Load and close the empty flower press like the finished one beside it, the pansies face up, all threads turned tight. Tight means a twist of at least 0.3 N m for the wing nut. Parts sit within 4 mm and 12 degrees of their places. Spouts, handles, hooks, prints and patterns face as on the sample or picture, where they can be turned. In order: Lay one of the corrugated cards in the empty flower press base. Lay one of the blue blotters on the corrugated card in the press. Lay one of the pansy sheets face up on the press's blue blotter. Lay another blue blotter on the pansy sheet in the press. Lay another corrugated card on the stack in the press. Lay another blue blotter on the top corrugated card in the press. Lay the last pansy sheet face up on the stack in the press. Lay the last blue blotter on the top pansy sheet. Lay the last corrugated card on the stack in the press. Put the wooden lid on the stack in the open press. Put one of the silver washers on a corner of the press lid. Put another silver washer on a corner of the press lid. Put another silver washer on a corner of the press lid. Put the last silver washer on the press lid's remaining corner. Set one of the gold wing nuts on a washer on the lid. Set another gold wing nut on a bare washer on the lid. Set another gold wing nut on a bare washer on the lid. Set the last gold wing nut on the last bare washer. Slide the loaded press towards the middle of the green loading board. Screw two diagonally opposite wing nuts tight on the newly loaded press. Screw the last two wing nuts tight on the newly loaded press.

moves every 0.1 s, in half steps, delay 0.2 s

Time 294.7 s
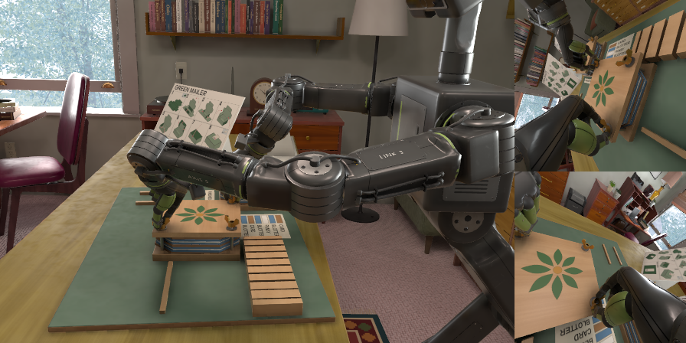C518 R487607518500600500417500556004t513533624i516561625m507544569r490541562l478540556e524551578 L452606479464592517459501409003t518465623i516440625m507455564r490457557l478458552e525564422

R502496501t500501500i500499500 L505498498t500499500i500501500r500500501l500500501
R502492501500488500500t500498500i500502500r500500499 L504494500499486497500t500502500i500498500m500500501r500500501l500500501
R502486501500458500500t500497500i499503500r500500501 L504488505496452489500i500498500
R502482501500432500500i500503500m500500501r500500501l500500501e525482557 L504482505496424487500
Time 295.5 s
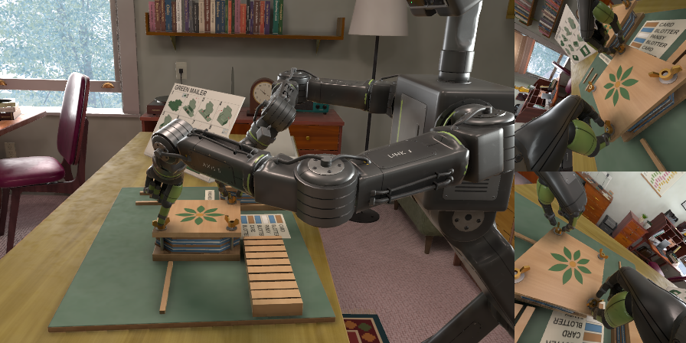C518 R487603518500600500400500509009t513530624i516564626m507544570r490541562l478539556e528548589 L452602479470595496513500401006t518467624i516437626m507455565r490457557l478458552e528562414

R500484500498420499500m500500502r500500502e534494549 L496480503511412488500m499501507r500502504l501501504
R502492501498420499500m500501502l501500502e526486533 L500490500511410488500t499501500m500502504r500501503l501501503
R500494500498424499500r500500502 L498492499513412491500m500501504r500500502e493492519
R500496500498424499500 L498496499514414494500r500500502l500500502
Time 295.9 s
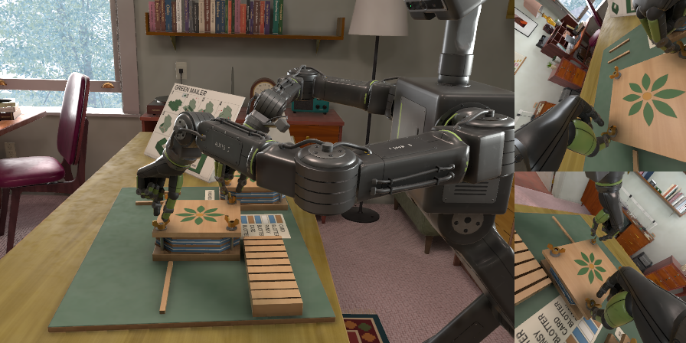C518 R487601518501600500413501451009t515530624i515564626m507543573r490541565l479539558e536547601 L452601479487598487571500429008t516470625i516437626m506456572r490461563l479461558e527558412

R503500499502424501500 L501502498514414494500
R503496499502420505500 L500496496515412497500
R505498498503416508500 L502496496516410499500r500499501
R505500498501410512500e480518474 L502498496517400502500e486502554
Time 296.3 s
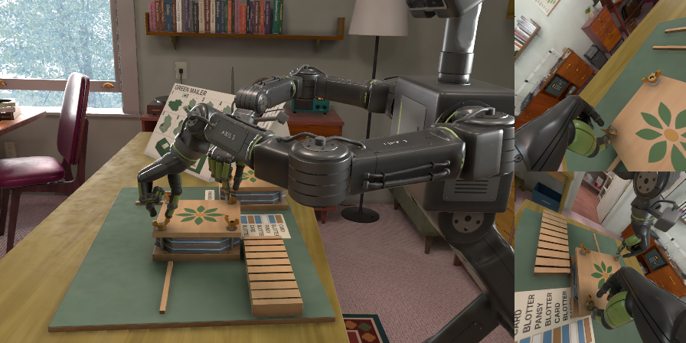C518 R487601518500600500452500412009t515530624i515564626m507544574r490541566l479539559e538547603 L452600479499600494599500486008t515470625i516437626m506457574r490461565l478461560e526557417

R506500501501404516500 L504500497518392505500
R506498501497398519500 L506500496517388511500
R505498503495394520500 L507500499513384514500e491506588
R503498504491392518500 L506498501512382517500
